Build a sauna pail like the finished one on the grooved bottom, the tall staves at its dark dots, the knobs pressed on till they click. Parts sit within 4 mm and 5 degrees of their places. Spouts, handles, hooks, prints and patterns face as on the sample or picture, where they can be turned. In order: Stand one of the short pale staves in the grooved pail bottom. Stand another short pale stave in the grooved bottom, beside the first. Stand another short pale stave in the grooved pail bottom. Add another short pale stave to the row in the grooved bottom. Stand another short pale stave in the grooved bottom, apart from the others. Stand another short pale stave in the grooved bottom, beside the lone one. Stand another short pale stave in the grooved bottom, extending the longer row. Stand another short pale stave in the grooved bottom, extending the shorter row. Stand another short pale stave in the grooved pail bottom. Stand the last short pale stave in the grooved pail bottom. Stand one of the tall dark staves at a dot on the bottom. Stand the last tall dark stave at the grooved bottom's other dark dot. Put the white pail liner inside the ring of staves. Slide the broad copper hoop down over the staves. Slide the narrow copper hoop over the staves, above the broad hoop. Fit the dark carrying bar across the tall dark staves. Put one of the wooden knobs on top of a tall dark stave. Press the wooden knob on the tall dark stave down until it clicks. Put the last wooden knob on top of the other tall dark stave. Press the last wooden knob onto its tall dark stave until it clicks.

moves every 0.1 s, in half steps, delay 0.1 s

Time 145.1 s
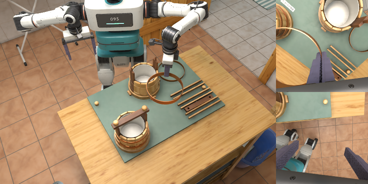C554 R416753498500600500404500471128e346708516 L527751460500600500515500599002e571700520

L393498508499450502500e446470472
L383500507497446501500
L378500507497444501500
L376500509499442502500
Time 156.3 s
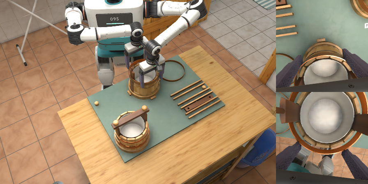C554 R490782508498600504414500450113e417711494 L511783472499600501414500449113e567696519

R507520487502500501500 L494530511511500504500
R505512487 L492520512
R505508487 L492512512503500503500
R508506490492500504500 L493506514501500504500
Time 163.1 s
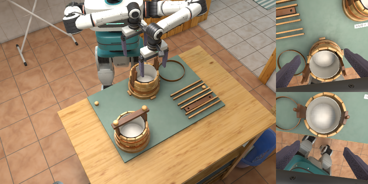C554 R489756509500600500414500449122e415698499 L513756471501600500411500454122e568693522

L556500505496556499500
L563500508496568501460
L564500517496574501460
R501500498500500500460 L557500531496576501460
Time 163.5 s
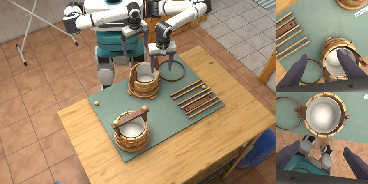C554 R489756509500600500414500449122e415698499 L524756472500600497400500494082e576698528

R500498489500500500460 L538500554496570499460
R497498478500500500460 L518500574496562499500
R498498459 L508500584497558501460e536526560
R498496440 L503500586499554502460
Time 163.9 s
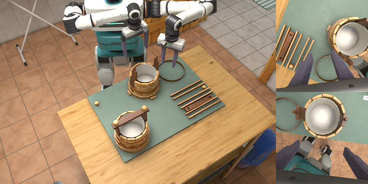C554 R489755508500600500414500449122e414698498 L533756481498600494409500541050e587706539

R498494429499500502460 L501500585499552502460
R497494425499500502460 L501504581499550502460
R498496429500500500460 L498516565498540506479
R496498439498500499460 L492534546497530509500
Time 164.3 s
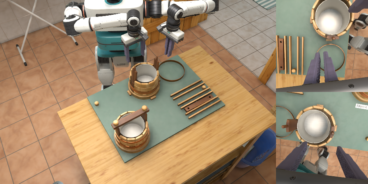C554 R488754492500600501414500449082e415700498 L534756502493599493437501578000e593714552

R498510459498500499460 L486556521495518515500
R500524477498502499469 L482574502491508520500
R501534490 L481580493491502520500
R501536498 L480576491492500516500
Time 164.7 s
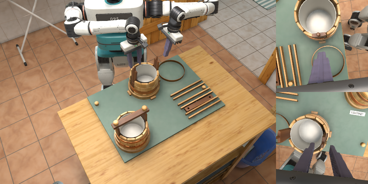C554 R488757482500600500414500450042e415703497 L531768508481598489450500587000e597726563

R500530500 L479570488494500511500
R500524500 L479564488
R500512500 L479560488
L479556488
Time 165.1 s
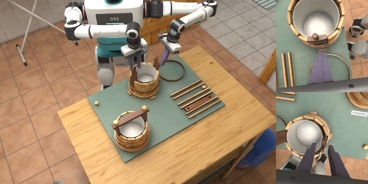C554 R488763482500600500413500450034e415706495 L526784505473595485450500587000e597731568

L483544489
R500500500 L489530494
L495516496
hold
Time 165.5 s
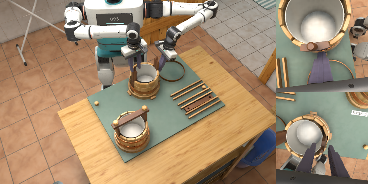C554 R488764482500600500413500450034e415706495 L523793504473595485450500587000e597730563

hold
hold
L500506500
L498512499
L496516499
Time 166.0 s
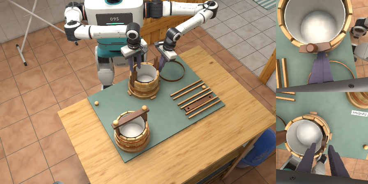C554 R488764482500600500413500450034e414706495 L522795503473595485450500587000e597730563

R500500500500498500466 L497516497
L499516497
L498514499
L498512499
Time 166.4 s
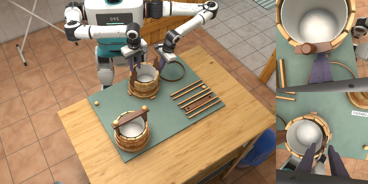C554 R488764482500600500414500449034e414706495 L522798503473595485450500587000e597730562

L498512499
L498516499
L498520499
R498502499
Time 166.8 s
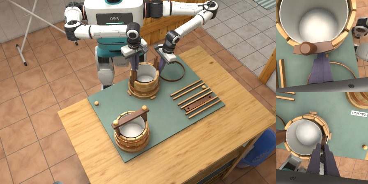C554 R488764482499600499414499449008e415706495 L522799503473595484450501587000e597730562

R494502498
R493500495 L497520501503498499500
R489500494
R491502495 L499520502
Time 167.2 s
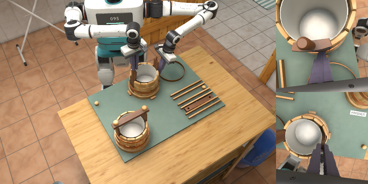C554 R487764482499600498414498449008e414706495 L522800502472595483450501586000e597730563

R493502495
R495502496
R493502495
R493502495
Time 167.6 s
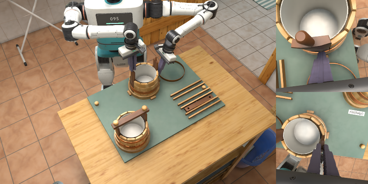C554 R485764481499600499414499449007e412706495 L522800502472594482449501586000e597730563

R493502495
hold
hold
hold
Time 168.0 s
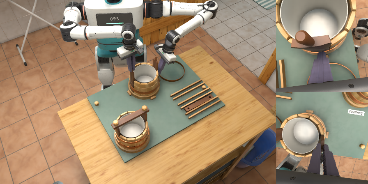C554 R483764481501600499414500449007e410707494 L521800502472594482449501586000e597730563

hold
L501510503
L503498503
L504482506
L509464505
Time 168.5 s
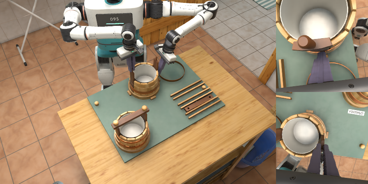C554 R483764480501600500414500449007e410707494 L522799503473595484449500586000e597730563

L516446510
L521432512
L525424513
R498502499500502500527 L527422514503500497500
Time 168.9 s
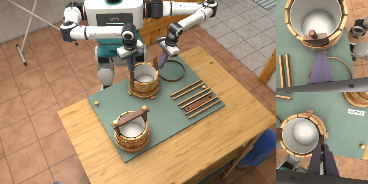C554 R483764480500600500414500449007e410707494 L526786505473595484449500586000e597731567

L525420513505500491500
L521420512509500486500
R501500498 L518420509513500481500e492444446
L516424502514496479540
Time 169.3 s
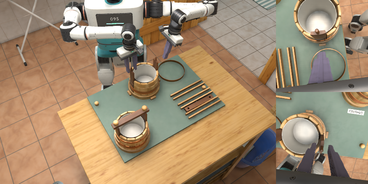C554 R483764480500600500413500450033e409707494 L530770508479597487449500586000e597728565

R500488500 L514438484511486483540
R499474502 L507460464508476488540
R501460503 L502480441505462493540
R503454510500498500540 L500496423504452495540
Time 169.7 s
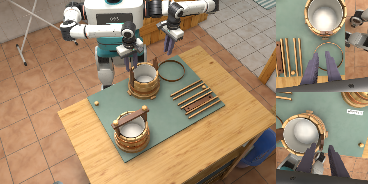C554 R483760480500600500413500450034e410705495 L533756503492600494437500578030e594715553

R507468532502498501540 L498502416503448497540e473462450
R511490553500500500540e506482508 L497502414501448498540e469464451
R515502571500500500540e504484508 L494500415501446498540e466468447
R516504580500500500540 L489500419501440498523e460468445
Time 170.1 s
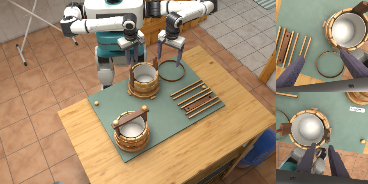C554 R484754487500600500414500449034e411701497 L533755486496600495414500552099e587706541

R515506582500500500540 L469502438503432499500e457468448
R515506576502500501540 L448502460503426499500e454468451
R511504557502500501540 L435500479503424499500e453468460
R507502534500500500533 L434500489502428501500e455470467
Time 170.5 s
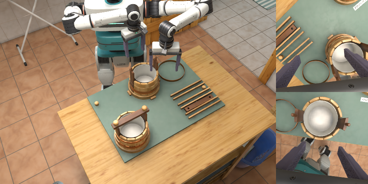C554 R488755504500600500414500449089e414698498 L526756473500600497400500503122e577699529

R505502517 L443500494502440501500e462476476
L456500497502452501500e471482481
R500500500503500499500 L471500498501468503500e481488489
R500500500 L482500498501482503500
